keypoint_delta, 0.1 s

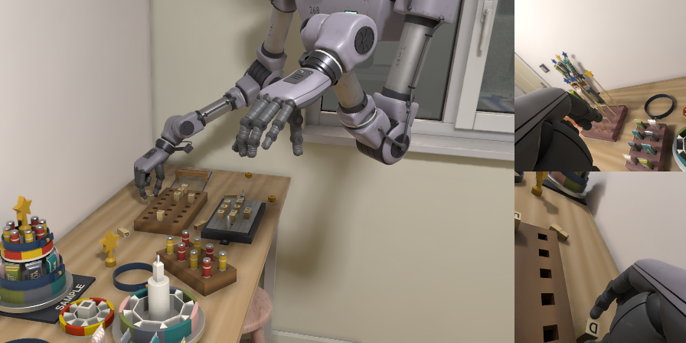R -304 577 1404, -3 100 -4, -76 -4 -64, 12, tips 15 27 125, 22 66 126, 5 43 74, -11 40 66, -27 38 59. L 33 225 765, -14 99 -10, 81 17 57, 96, tips 15 12 123, 26 -105 124, 5 -106 125, -16 -106 122, -40 -102 103. Base. Camera 620, 2 33 94, 100 -5 0

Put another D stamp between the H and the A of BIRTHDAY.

R500502500493500494507500506t500506500i499494500m500500500r500500500l500500500 L500500500 B500500500
